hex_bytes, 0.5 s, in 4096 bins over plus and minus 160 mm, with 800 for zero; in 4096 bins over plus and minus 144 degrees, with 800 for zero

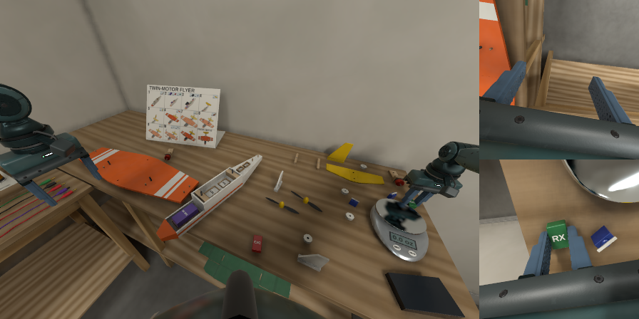R 613 477 370, 0 100 0, -95 0 30, 23. L -403 300 276, 0 100 0, -50 1 -87, 85. Base. Head 0 38. Camera 495, 0 62 79, 100 0 0

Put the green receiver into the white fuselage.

8388ED4C77FC8087D5D318008008008008008003B5800800800800800
